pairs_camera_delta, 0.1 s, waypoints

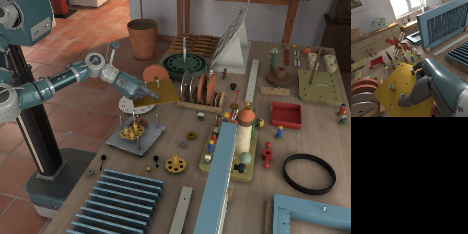R -95 -103 1159, 69 21 69, 52 53 -67, 58, tips 13 -2 125, 13 97 125, 6 45 63, -10 43 56, -22 42 51. Base. Camera 1622, -2 -79 -62

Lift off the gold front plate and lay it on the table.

position x=+17 y=-12 z=+16 rotation rx=+0.4 ry=+10.2 rz=+8.2 grip=-14 thumb thumb_x=+6 thumb_y=+28 thumb_z=+1 index index_x=+3 index_y=-26 index_z=+1 middle middle_x=+0 middle_y=+0 middle_z=+0 ring ring_x=+0 ring_y=+0 ring_z=+0 little little_x=+0 little_y=+0 little_z=+0 | base forward=+0 left=+0 turn_left=+0.0
